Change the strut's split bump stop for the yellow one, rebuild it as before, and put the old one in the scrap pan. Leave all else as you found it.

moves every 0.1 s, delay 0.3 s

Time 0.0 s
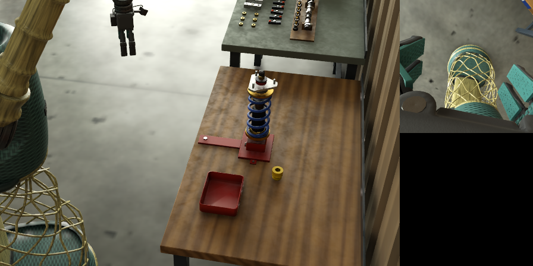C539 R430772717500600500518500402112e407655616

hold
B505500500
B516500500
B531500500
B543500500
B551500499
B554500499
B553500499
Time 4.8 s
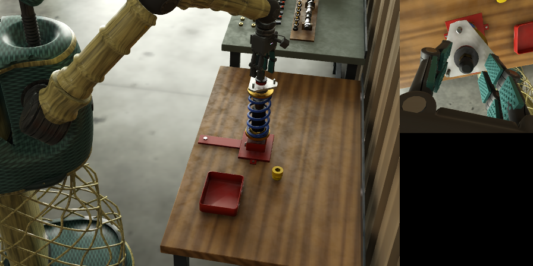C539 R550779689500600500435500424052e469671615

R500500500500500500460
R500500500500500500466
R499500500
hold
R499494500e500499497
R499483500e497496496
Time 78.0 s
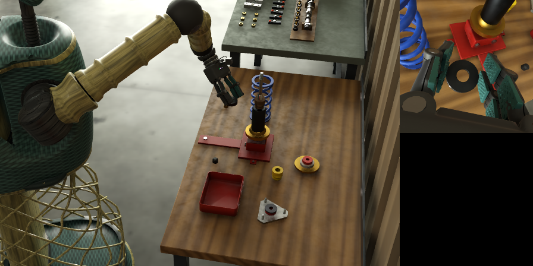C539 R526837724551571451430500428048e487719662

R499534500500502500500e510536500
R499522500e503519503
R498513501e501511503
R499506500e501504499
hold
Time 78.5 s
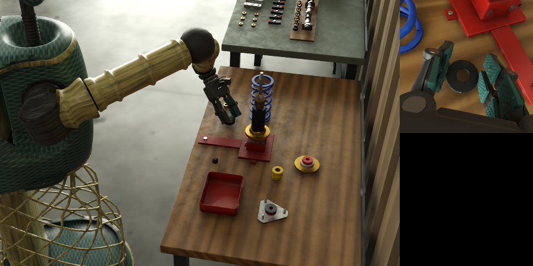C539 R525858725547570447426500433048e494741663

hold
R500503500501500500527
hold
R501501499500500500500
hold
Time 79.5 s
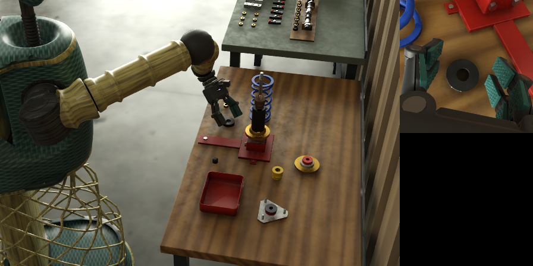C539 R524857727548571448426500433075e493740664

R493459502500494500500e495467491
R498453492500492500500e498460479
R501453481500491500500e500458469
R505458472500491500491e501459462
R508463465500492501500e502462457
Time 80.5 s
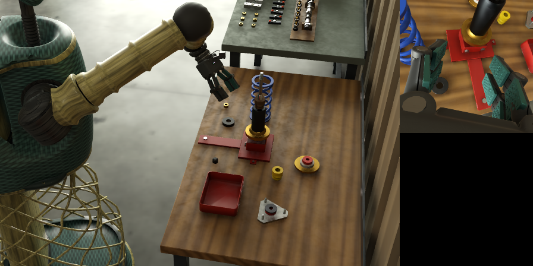C539 R523817711560571462446500416066e491704637

R536488469499492500500e502492458
R537493476499493500500e503498467
R533497483e504502477
R528498488500499500500
R522500491
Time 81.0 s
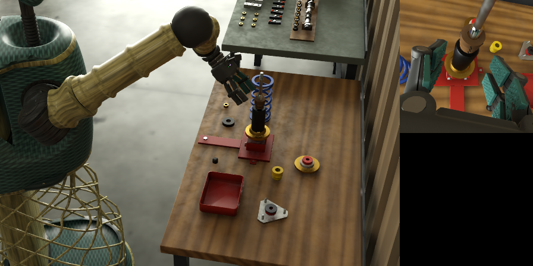C539 R540808693565571472460500408066e492697612

R515500494
R507500497
hold
hold
R499500501500500500460
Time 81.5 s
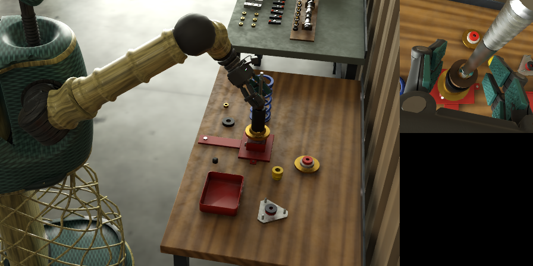C539 R551808688565571472461500408066e493699608

hold
hold
hold
R500498500
R500485500e496494494
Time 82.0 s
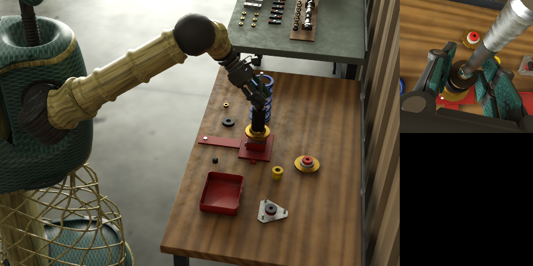C539 R551808688565571472461500408038e493699608

R500469500e491486490
R499458500e488480489
R499452500e486478488
R500451500e485479489
R501452500e484480490
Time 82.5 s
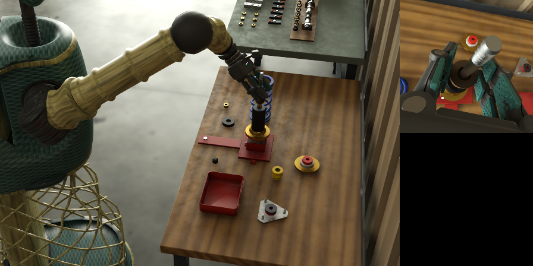C539 R551796688565571473461500408038e489693604

R501452500e485481490
R500454500e486483491
R496468494500501500500
R492485486500503499500
R487504474500505499500
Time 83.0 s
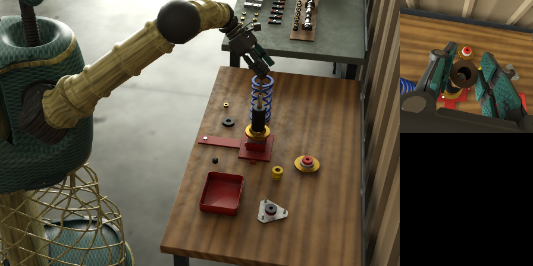C539 R551770688565571473461500408038e481682598

R483517466500506500500e498499479
R481526462500507501500e501504478
R481530462499507501500e501505480
R481531464499507500500e501505483
R481531464500507500500e502506484
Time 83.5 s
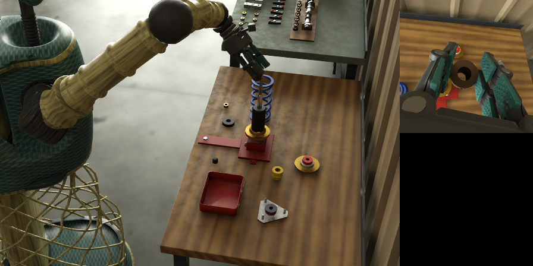C539 R543773673563571467453501412038e478680588

R481532465500507501500e504507484
R482533465500507501500e505509485
R482534465500508500500e505510487
R482534466500507500500e506512487
R482534467499507501500e507513488
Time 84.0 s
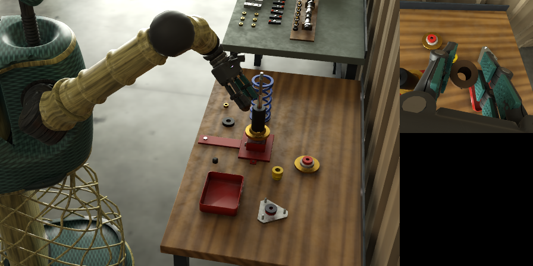C539 R533790653558571459442500418038e480684579

R483535467499507501500e509515489
R484537468500507500500e510517490
R484538470500507500500e511518492
R484540472500507500500e513521495
R486541474500507500500e515524496
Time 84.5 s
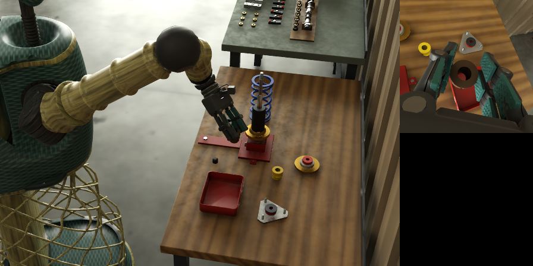C539 R524810635552571452432500427038e484691572

R488543478500507501500e517527499
R490544481500507501500e517528503
R493539488500505500500e516527506
R496530495500504500500e514524506
R498516499
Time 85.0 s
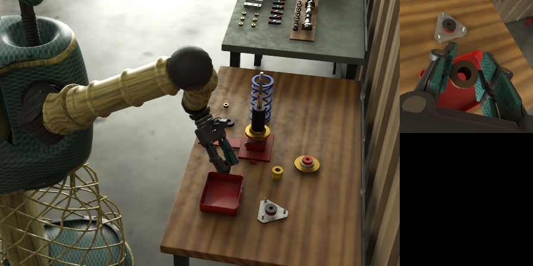C539 R517834621545571445423500437038e492705571

R499505500
hold
hold
hold
hold
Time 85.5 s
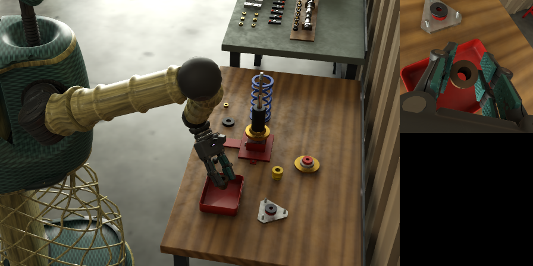C539 R516842620543571444420500439038e496711573

R500510501
R500521502
R500525502
R499523502
R499516502e507515504
R499510501
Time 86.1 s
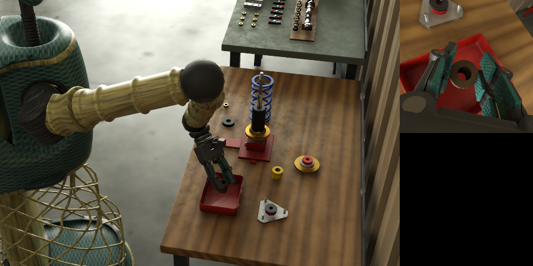C539 R516850620542571444420500440038e499717576

R500505500
hold
hold
R500503500500500500528
hold
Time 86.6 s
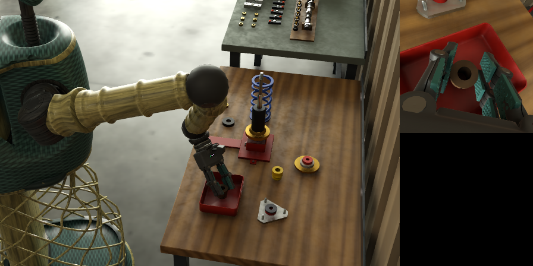C539 R516854620543571444420500440038e501721578

hold
hold
hold
hold
R500492500
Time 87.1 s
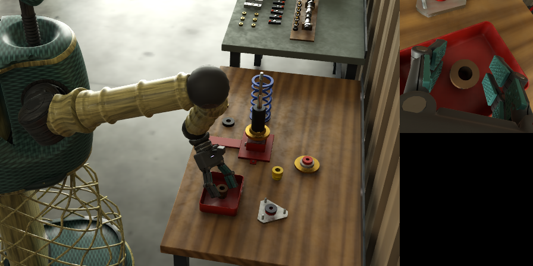C539 R516855620543571444420500440066e502721578

R500478500
R500466502500498500500e487475489
R502461504500495500500e484471487
R510464511500491500500e484472493
R521470523500486500500e488477502
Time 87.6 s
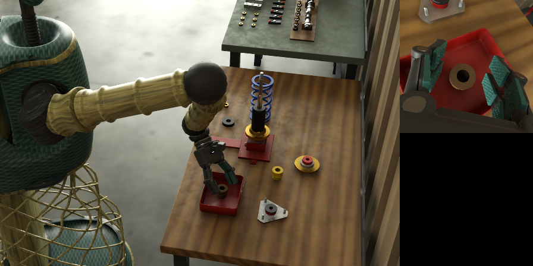C539 R516847621544571444421500438066e498715575

R530479533499483500500e494485509
R535488539499482500500e500492515
R537496539500481500500e503499515
R540503537501481500500e505504512
R542512530501481500500e507511508
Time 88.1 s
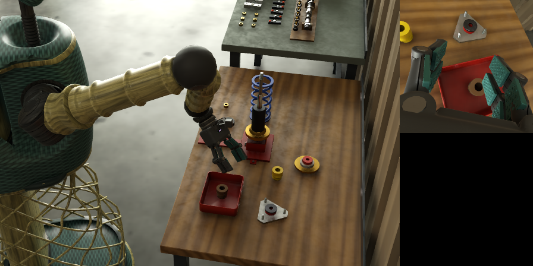C539 R528832634557570457440500420066e493704577

R543520521500481500500e509517501
R539525511500483500500
R530524502501487499500
R518518499501491499500
R507508499
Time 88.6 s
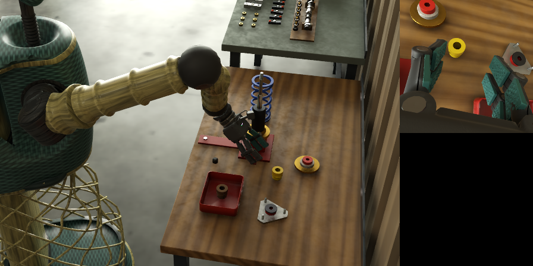C539 R551839649567571478470499405066e497710581

hold
hold
R508507498
R517514496
R520518495
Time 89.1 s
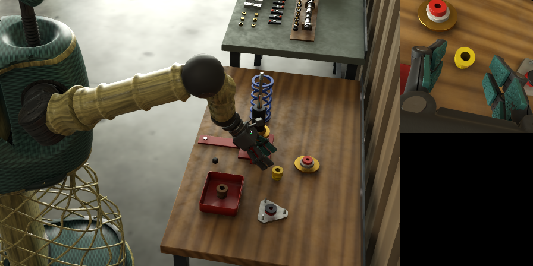C539 R555844648569570484478500402066e499714579

R518518496
R515516497
R512512497
R506507498
hold
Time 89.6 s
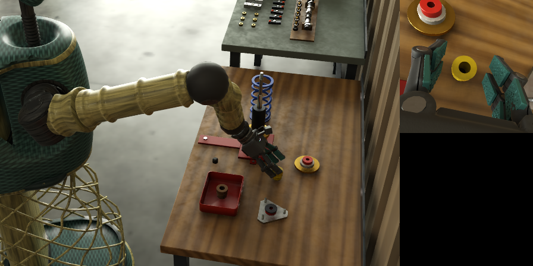C539 R565853646569571484478500403066e502721581

R500499500
R500500500500500500460
R500500500
hold
hold
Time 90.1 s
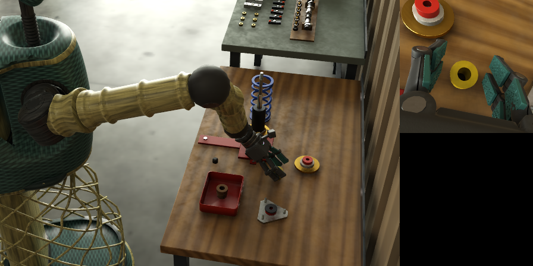C539 R567855646569570484478500402065e503723581

hold
hold
R500497500
R500486500
R499473501
R499460502500502500500
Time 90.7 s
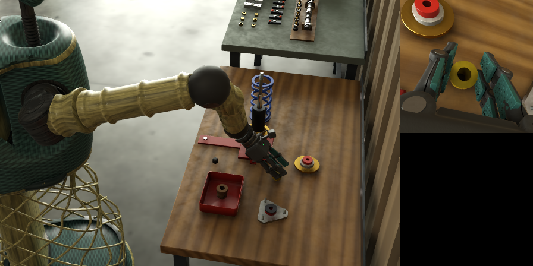C539 R567854646569571484478500402038e503723581

R499452503
R499449504500503501500e483467493
R498448506e483469495
R498448508500503500500e482469499
R497449510e482470501
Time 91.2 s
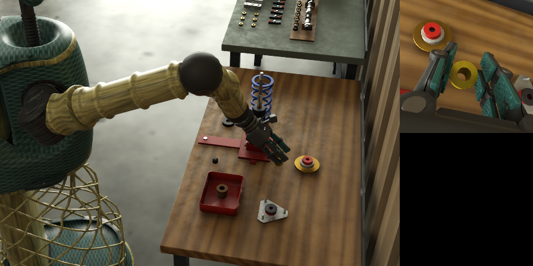C539 R566833647568571483475500403038e495708577

R496449513500503500500e482472503
R495450515500503500500e483473506
R494452519499502500500e484475509
R493453522499502500500e485477512
R491456525500503500500e486479514
